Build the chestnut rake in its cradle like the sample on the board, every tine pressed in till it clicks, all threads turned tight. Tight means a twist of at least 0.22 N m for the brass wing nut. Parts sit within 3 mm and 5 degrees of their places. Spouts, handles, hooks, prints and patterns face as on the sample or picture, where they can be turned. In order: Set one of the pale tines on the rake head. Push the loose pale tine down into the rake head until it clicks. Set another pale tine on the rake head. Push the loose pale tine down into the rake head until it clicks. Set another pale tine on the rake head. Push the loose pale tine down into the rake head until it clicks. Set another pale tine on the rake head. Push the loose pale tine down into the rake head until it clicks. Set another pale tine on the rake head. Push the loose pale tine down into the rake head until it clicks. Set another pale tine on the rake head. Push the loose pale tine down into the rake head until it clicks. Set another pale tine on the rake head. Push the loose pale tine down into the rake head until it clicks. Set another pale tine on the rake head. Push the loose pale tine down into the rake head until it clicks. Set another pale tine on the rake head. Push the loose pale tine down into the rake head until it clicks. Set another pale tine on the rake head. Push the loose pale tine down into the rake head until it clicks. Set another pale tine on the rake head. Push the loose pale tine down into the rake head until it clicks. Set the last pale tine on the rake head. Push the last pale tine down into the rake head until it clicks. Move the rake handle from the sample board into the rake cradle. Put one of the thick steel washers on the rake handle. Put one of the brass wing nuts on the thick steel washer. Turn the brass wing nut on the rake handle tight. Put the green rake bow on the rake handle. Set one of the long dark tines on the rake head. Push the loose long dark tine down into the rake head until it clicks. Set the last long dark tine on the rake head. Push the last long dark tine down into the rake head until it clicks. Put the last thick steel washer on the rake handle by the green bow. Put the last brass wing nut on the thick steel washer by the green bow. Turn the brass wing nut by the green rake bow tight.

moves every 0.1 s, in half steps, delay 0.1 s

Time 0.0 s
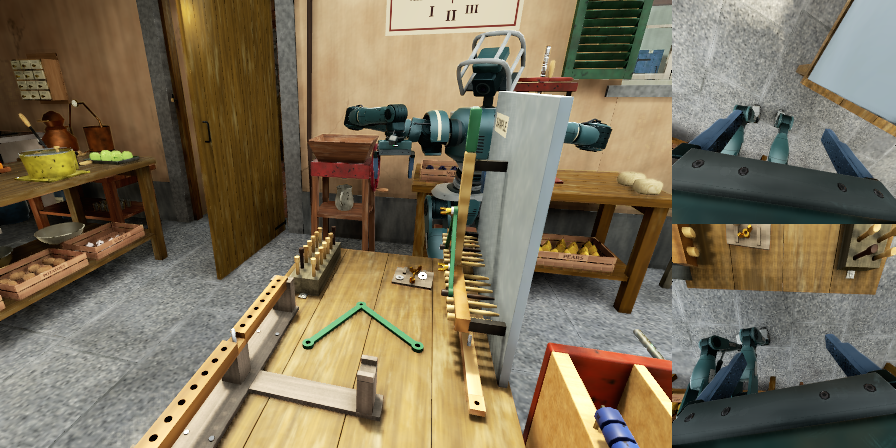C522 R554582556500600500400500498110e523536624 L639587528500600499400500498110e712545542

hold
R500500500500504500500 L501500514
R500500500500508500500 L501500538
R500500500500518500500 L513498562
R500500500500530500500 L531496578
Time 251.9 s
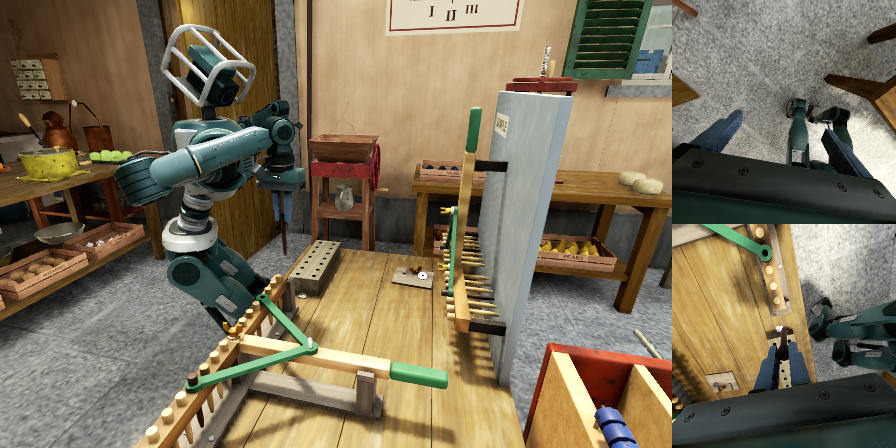C522 R469584452499600501403499525014e402546422 L445581636501600500529500404110e392552684

R475498395e425464529
R474500398497500499500e444488522
R476504406
R479510418499498498500
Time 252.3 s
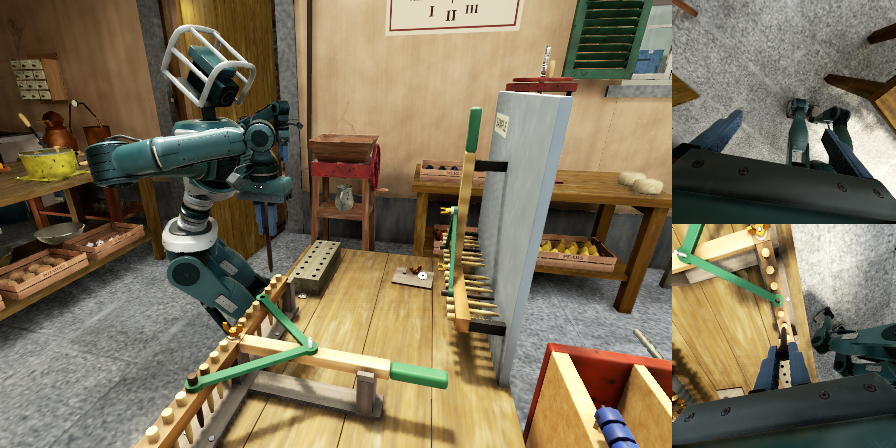C522 R464584430500600500403500525014e390542427 L445581636501600500529500404110e392552684

R487524442
R492534466
R499524487
hold
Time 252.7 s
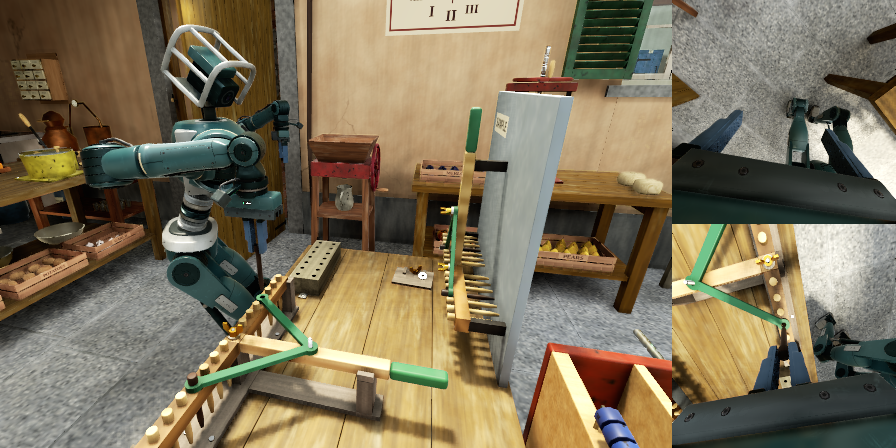C522 R462589421500600500403500524014e387543428 L445581636501600500529500404110e392552684

R501500502
hold
hold
R500510500
R499522503
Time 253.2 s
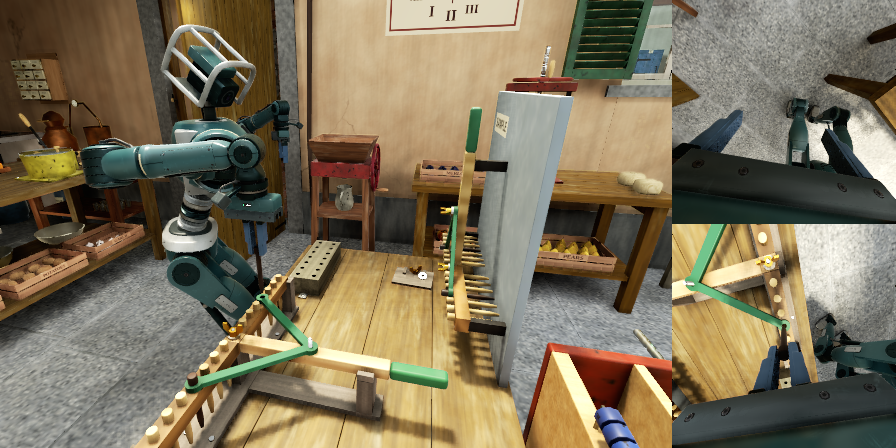C522 R462590422500600500403500524014e387543428 L445581636501600500529500404110e392552684

R499528503
R500530500
R500538500
R500546500e499514498
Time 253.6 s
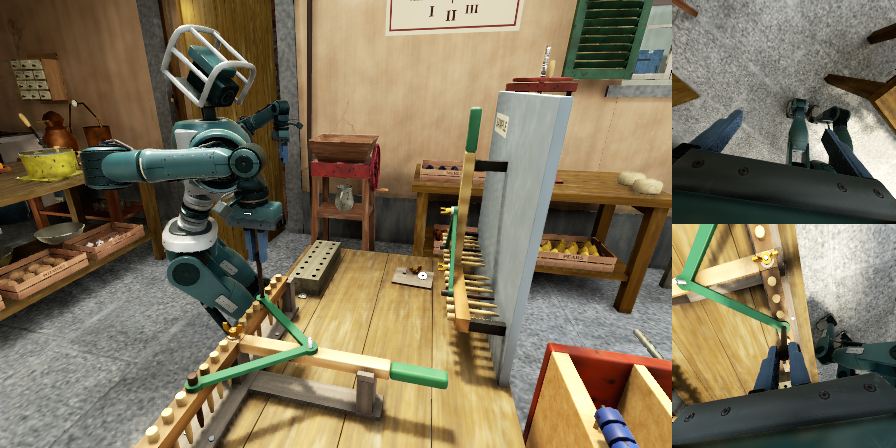C522 R462596422500600500403500524014e387544428 L445581636501600500529500404110e392552684

R500548500e501516497
R500542500500500500510
R500526500500500500509
hold
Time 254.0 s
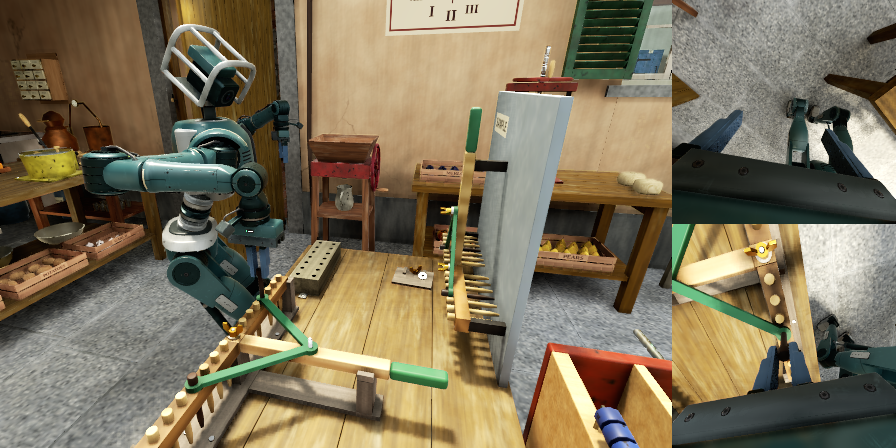C522 R462605422500600500403500524024e387546428 L445581636501600500529500404110e392552684

hold
R500498500
R500484500
R501468502
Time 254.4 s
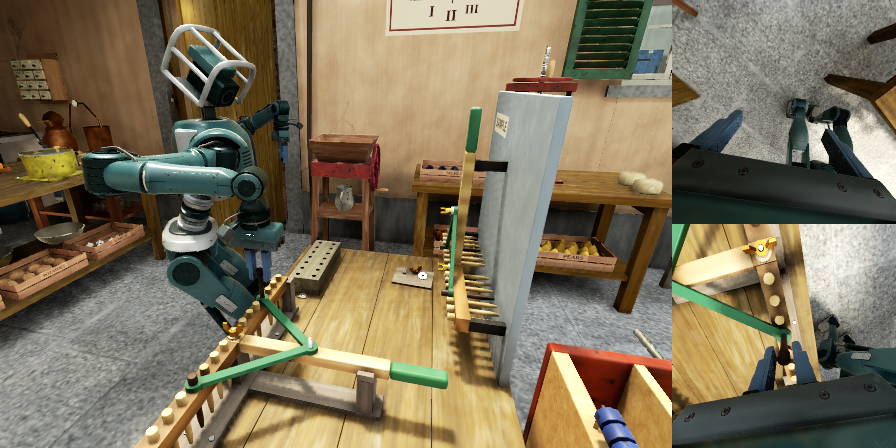C522 R462604422500600500403500524023e387546428 L445581636501600500529500404110e392552684

R501462502
R500464500
R502478499
hold
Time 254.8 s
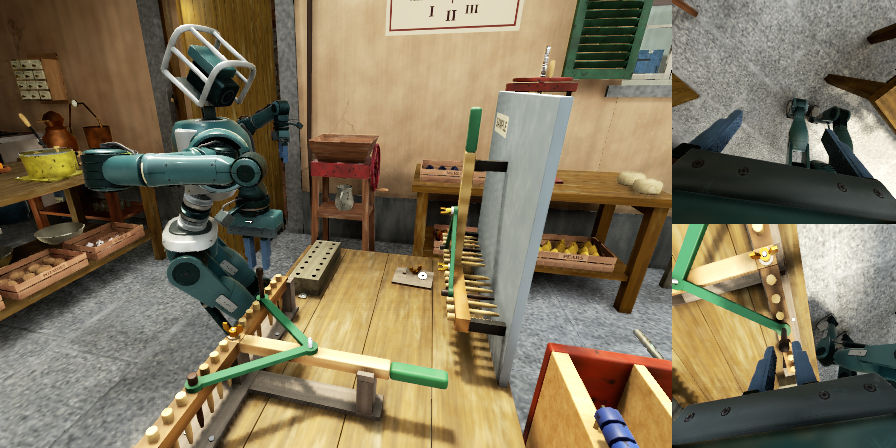C522 R462597422500600500403500524023e387544428 L445581636501600500529500404110e392552684

hold
R500500500500500500477
hold
hold
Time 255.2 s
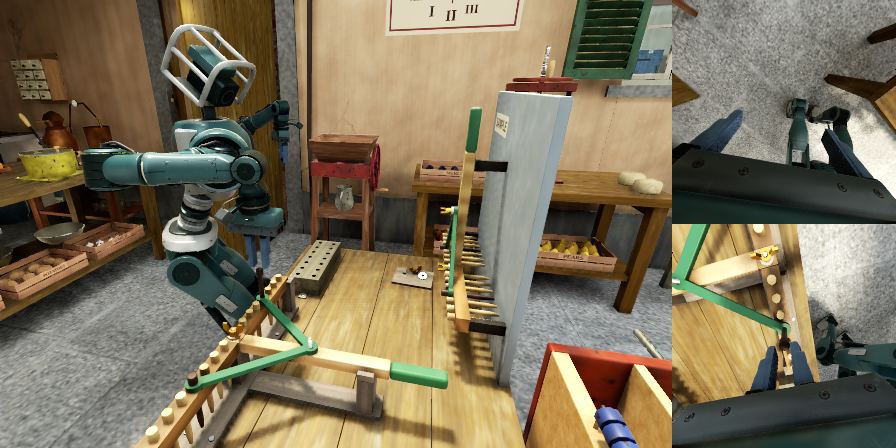C522 R462597422500600500403500524006e387544428 L445581636501600500529500404110e392552684

hold
hold
hold
R500504500
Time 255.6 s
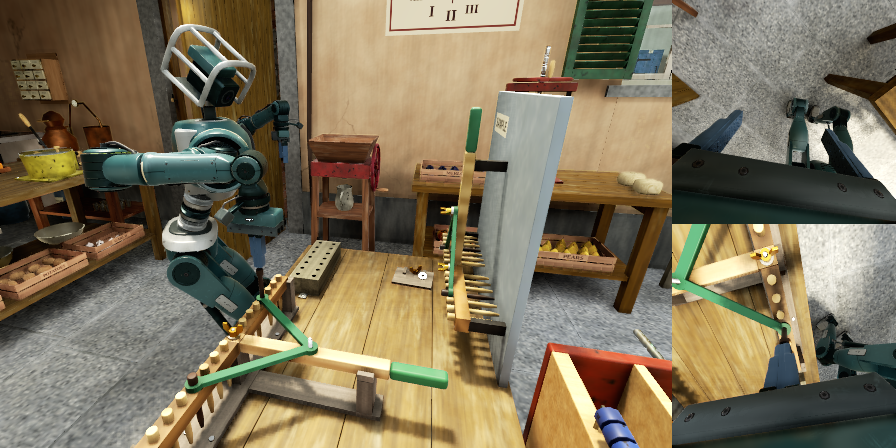C522 R462597422500600500403500524000e387544428 L445581636501600500529500404110e392552684

R500520500
R500540500e497512499
R500552500e499514498
R500560500e501514497
